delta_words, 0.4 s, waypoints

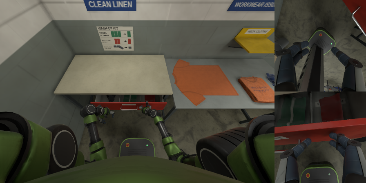R 83 909 389, 1 77 64, 100 0 -1, 48, tips 0 -33 146, 12 32 147, -12 32 147. L -245 783 221, 4 99 -12, 83 3 56, 61, tips 0 39 146, 12 -38 147, -12 -38 147. Base. Camera 1707, 0 84 54, 100 0 0

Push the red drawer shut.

R up 2 away 85 tipaway 5 ccw 1 open 1t500500500i500501501m500500500 L away 1 close 1t500500500i500500500m500501500 B500500500
